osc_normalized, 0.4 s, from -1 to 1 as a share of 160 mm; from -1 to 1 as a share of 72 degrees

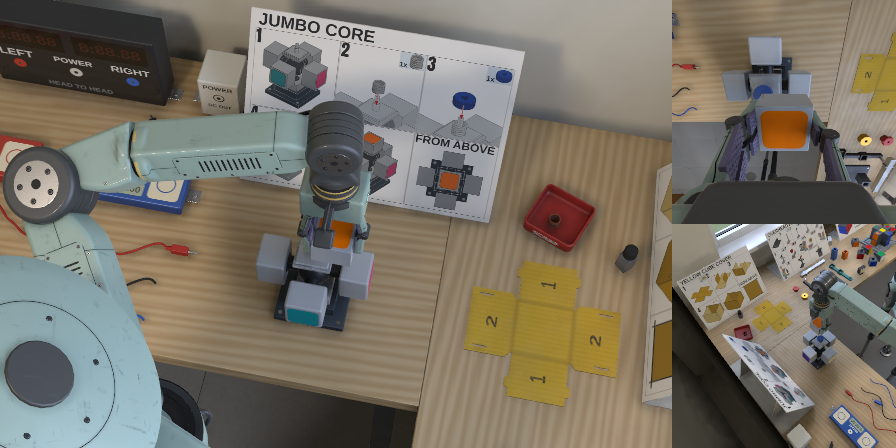R 615 -8 968, 0 -1 -100, 36 -93 1, 55. Base. Camera 6 -380 2278, 42 25 -87, 54 -84 1

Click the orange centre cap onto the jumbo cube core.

[0.017, 0.176, -0.207, 0.000, 0.000, 0.000, 0.27, 0.000, 0.000, 0.000]
